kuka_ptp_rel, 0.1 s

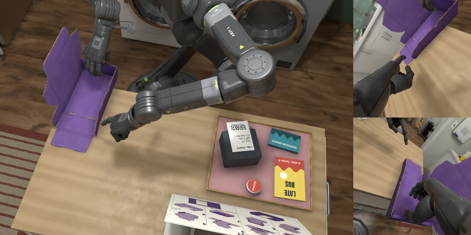R joints 45 6 -71 113 22 -89 44, 333 126 913, -1 0 -100, 76 65 0, 40, tips 15 20 124, 21 74 126, 4 74 125, -12 75 122, -28 77 109. L joints 20 98 -40 114 94 -42 -28, 348 440 935, -4 22 -97, -74 65 18, 0, tips 31 -83 88, 27 -143 97, 5 -40 64, -10 -37 58, -21 -38 54. Torso joints 340. Base. Camera 463 942 1988, -24 -42 -87, -91 41 5

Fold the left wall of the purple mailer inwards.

R: PTP_REL {A1 -1.89, A2 -0.75, A3 1.63, A4 0.01, A5 -1.32, A6 -0.71, A7 -2.06}
L: PTP_REL {A1 -0.40, A2 -0.06, A3 0.45, A4 -0.07, A5 0.00, A6 -0.05, A7 0.02}
